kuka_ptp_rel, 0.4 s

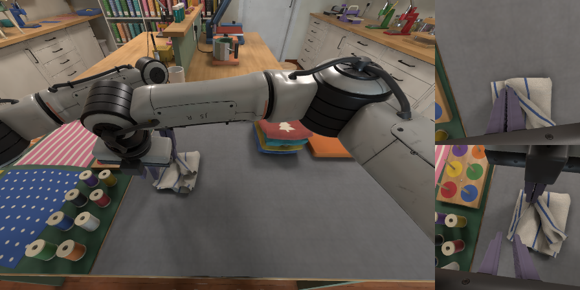R joints 97 -11 -92 86 -100 79 97, 400 183 887, 26 17 -95, 5 -98 -17, 22. L joints 84 28 -82 79 90 -98 -130, 507 151 846, -12 -1 -99, 0 -100 1, 2. Torso joints 286. Base. Head 0 46. Camera 151 0 1256, 70 0 -72, 0 -100 0

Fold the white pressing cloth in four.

R: PTP_REL {A1 1.96, A2 3.32, A3 0.96, A4 3.85, A5 2.20, A6 2.27, A7 -7.20}
R: GRIP(25.5)
L: GRIP(0.1)
